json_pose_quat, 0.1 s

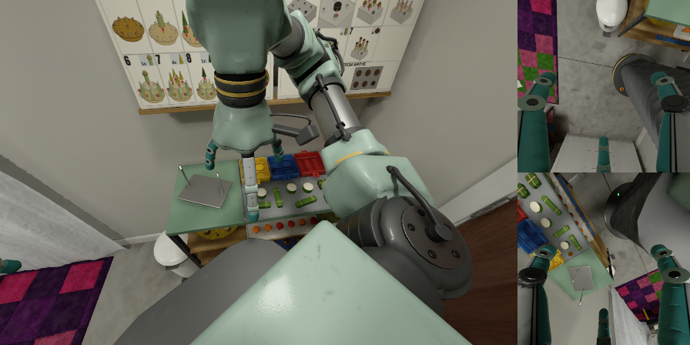R 266 -168 386, 0 0 -100, 0 100 0, 142, tips 0 -82 147, 71 41 147, -71 41 147. L 369 288 336, 0 0 -100, 19 -98 0, 142, tips 0 82 147, 71 -41 147, -71 -41 147. Base. Head -39 48. Camera 86 -49 633, 52 -42 -74, -63 -78 0
{"right": {"position": [0.266, -0.168, 0.386], "rotation": [0.001, -0.001, -1.000, -0.001], "gripper": 0.142, "thumb": [0.000, -0.082, 0.147], "index": [0.071, 0.041, 0.147], "middle": [-0.071, 0.041, 0.147]}, "left": {"position": [0.369, 0.288, 0.336], "rotation": [0.002, 0.996, 0.095, -0.001], "gripper": 0.142, "thumb": [0.000, 0.082, 0.147], "index": [0.071, -0.041, 0.147], "middle": [-0.071, -0.041, 0.147]}, "base": [0.000, 0.000, 0.000], "head": [-0.683, 0.837]}

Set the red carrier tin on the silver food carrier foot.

{"right": {"position": [0.270, -0.168, 0.383], "rotation": [0.001, 0.006, -1.000, -0.001], "thumb": [0.000, -0.081, 0.147]}}
